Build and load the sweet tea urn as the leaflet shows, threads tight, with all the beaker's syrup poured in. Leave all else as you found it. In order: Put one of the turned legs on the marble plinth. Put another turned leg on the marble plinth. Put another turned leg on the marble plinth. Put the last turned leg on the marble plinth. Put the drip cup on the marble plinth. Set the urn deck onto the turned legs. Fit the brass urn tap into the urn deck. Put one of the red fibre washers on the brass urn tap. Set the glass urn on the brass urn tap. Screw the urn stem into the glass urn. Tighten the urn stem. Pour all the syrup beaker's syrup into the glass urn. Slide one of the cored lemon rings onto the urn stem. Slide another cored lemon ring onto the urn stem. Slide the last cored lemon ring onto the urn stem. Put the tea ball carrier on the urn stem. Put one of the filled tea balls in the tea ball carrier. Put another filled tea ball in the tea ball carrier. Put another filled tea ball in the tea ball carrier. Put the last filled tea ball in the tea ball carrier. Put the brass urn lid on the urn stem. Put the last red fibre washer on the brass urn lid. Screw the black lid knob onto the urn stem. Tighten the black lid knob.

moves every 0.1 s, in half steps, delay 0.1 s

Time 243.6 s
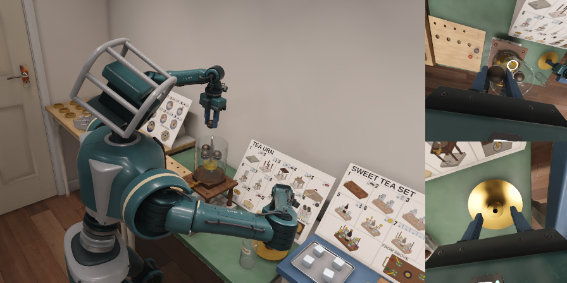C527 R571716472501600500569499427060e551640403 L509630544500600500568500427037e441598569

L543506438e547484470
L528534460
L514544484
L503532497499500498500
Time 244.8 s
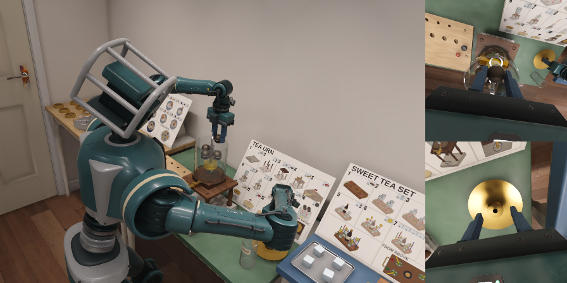C527 R571716472501600500569499427060e551640403 L514644535501600500568500427037e447601568

L500534500
L500536500
L500536500
L500532500
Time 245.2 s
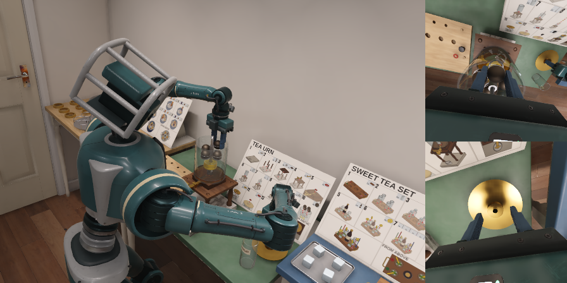C527 R571716472501600500569499427060e551640403 L514652535501600500568500427037e447604569

L500528500
L500516500
hold
hold
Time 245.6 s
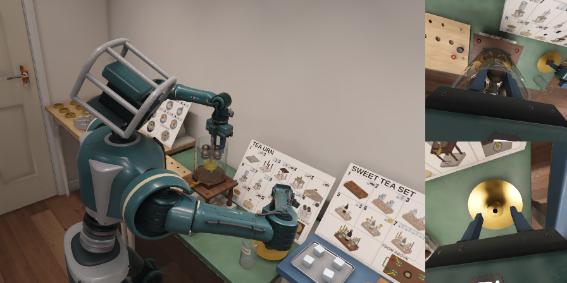C527 R571716472501600500569499427060e551640403 L514656535501600500568500427037e448606570

hold
hold
hold
hold
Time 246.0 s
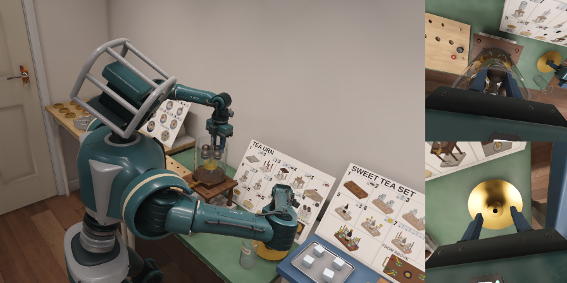C527 R571716472501600500569499427060e551640403 L514656535501600500568500427037e448606570

hold
hold
hold
hold
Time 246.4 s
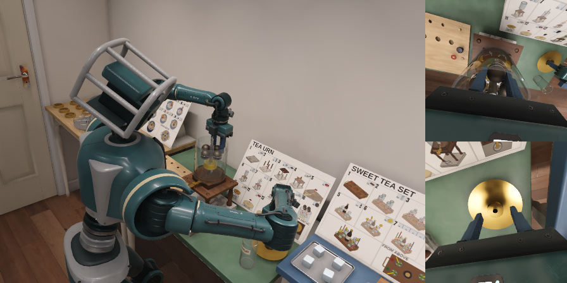C527 R571716472501600500569499427060e551640403 L514656535501600500568500427037e448606570

hold
hold
hold
hold
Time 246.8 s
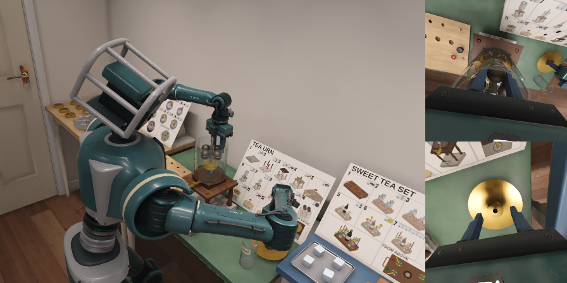C527 R571716472501600500569499427060e551640403 L514656535501600500568500427037e448606570

hold
hold
hold
L500500500500500500510
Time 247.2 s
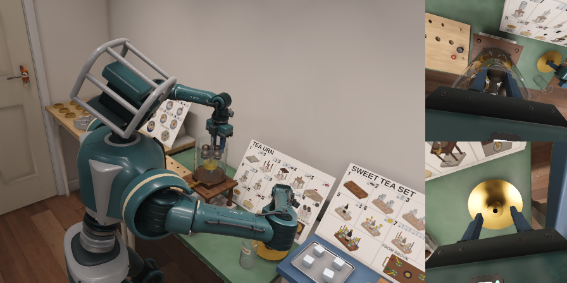C527 R571716472501600500569499427060e551640403 L515656535501600500568500427037e448606570

hold
hold
hold
R500502500 L500496500
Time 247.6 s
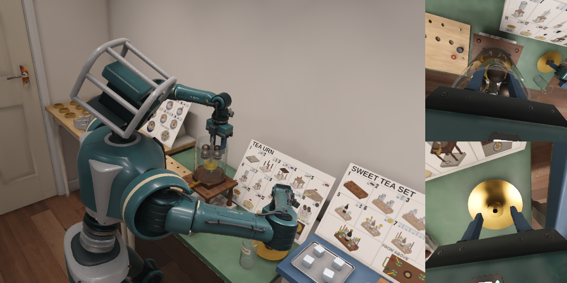C527 R571716472501600500569499427060e551640403 L515656535501600500568500427047e448606570

R496516499499498503500 L500478500
R491530499 L500456500
R493532498 L500434500
R497526499 L500418500
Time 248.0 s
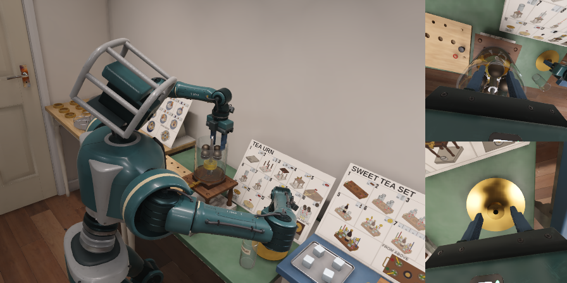C527 R570720472499600499569500428060e551641404 L514649535501600500568499427047e447604569

R500520500 L500408500e501456480
R498516501 L494410502
L467438514
R500502500 L437478527
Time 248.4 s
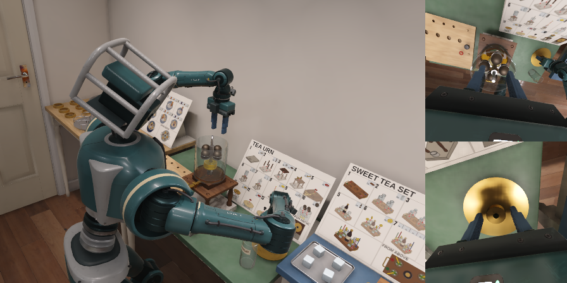C527 R570724472499600499569500428060e550644405 L512630536501600500568500427047e445595566

L422516537
R500500500 L417542536
L417554534
L417554534
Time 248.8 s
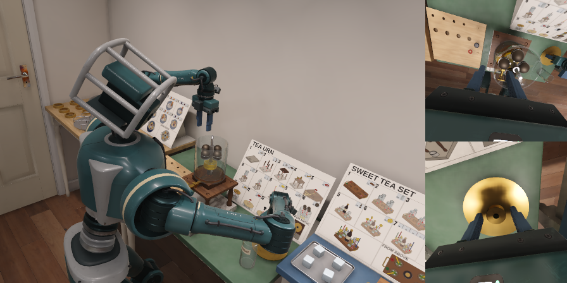C527 R570724472500600499569500428060e550644405 L497635543501600500568499427047e433599572

L417554536
L419556536
L421560535
L426566531
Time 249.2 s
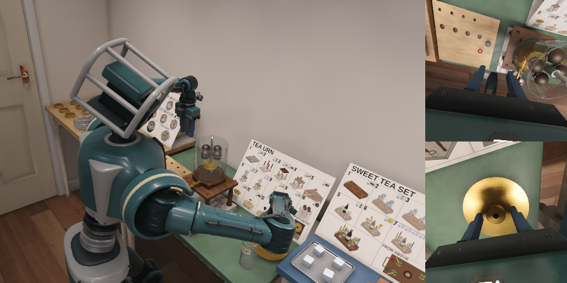C527 R570724472500600499569500428060e550644405 L477649551501600500568499427047e409612578

L437576527
L450586520
L459594517
L467598514
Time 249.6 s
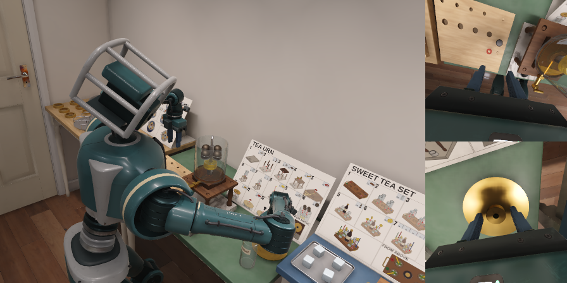C527 R570724472500600499569500428060e550644405 L466667556501600500568499427047e393622577

L476600511
L481602507
L485602505
L489602504500500500500
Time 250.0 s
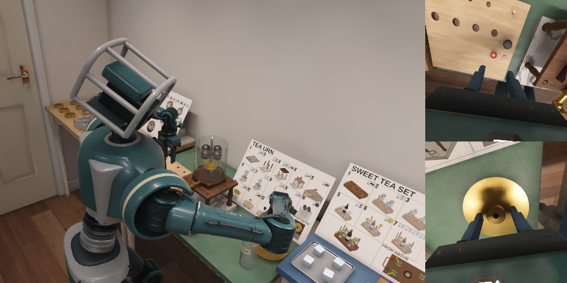C527 R570724472500600499569500428060e550644405 L461686558501600500568500427047e388627575

L492600503e508508505
L496598501
L498580501
L498560501
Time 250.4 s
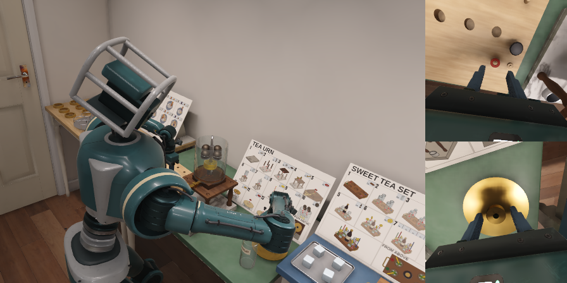C527 R570724472500600499569500428060e550644405 L460708558500600500568500427047e390629576

L498532501
hold
hold
hold
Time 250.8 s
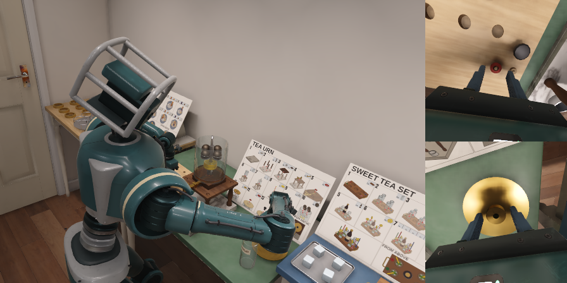C527 R570724472500600499569500428060e550644405 L460714558500600500568500427047e392631576

hold
R500500500500500500460
R500500500500500500460
R500500500500500500460
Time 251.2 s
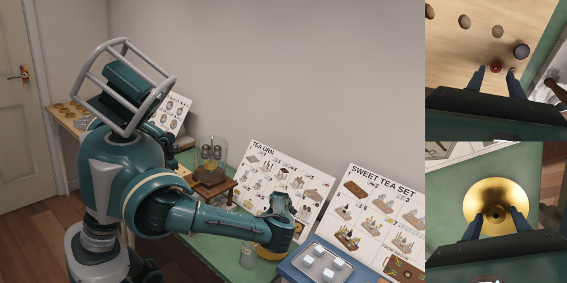C527 R570724472500600499569500428051e550644405 L460713558501600500568500427047e392631576

R500500500500500500460
R500500500500500500460
R500500500500500500490
R500498500500500500490
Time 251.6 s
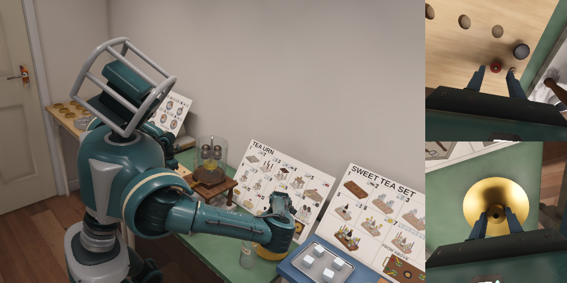C527 R570724472500600499569500428039e550644405 L460713558501600500568500427047e392631576

R500486500500500500490
R500468500
R501448502
R499432503
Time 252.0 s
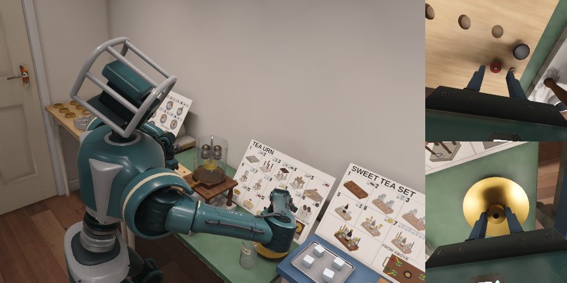C527 R570720472500600499569500428039e551642404 L460713558501600500568500427047e392631576

R499412503
R497398503
R494394506500502500500e505446496
R493394509500506500500 Le501498502
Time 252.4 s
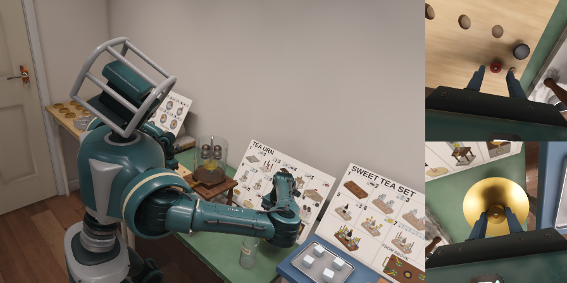C527 R569698473500600500569500427039e552632401 L460713558501600500568500427047e392631576

R491394510500516500500
R488394515500526500500
R483396519498532501500
R479398525498532501500
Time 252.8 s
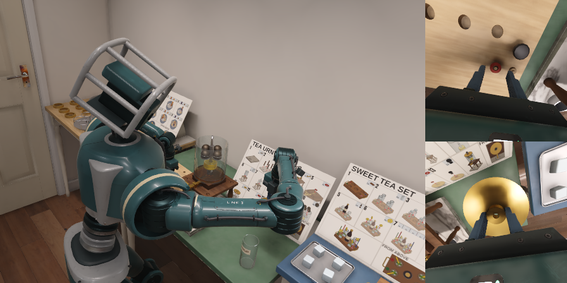C527 R567678475500600499558499418039e552624402 L460713558501600500568500427047e392630577

R471402532500532500500
R466406540503532501500
R456418550501532502500e488452549
R449430559500532500500
